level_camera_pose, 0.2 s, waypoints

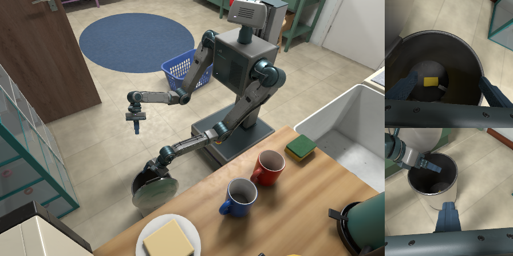R -328 994 858, 4 74 -67, -100 0 -6, 0. L -236 1142 632, -50 83 -25, -73 -24 64, 110. Camera 1548, 0 74 67, 100 0 0
R418749464504574433400500494000 L441785408450583475427476564110

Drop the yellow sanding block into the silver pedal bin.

L444772409
